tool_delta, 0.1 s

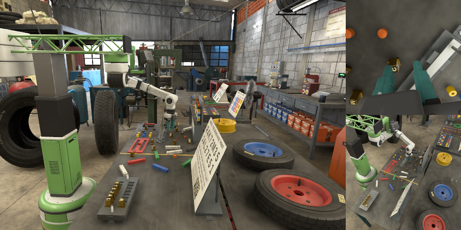R -12 501 1523, 0 100 0, -76 0 -65, 32. Base. Camera 588, 0 25 97, 100 -1 0

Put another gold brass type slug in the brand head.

R481480514501500497500
